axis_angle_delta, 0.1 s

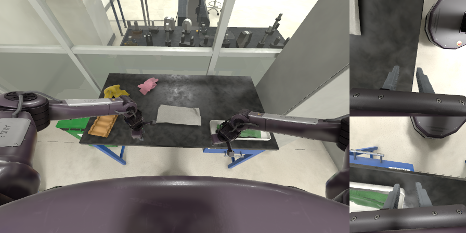R 398 -240 898, 10 2 -99, -20 98 0, 33. L 446 195 892, 0 0 -100, -100 3 0, 36. Base. Head 0 58. Camera 126 -1 1622, 53 0 -85, 0 -100 0

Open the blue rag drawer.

right position: -1.9 -1.9 0.0; rotation: 0.12 -0.23 -0.96 8.3
left position: 0.0 0.0 0.0
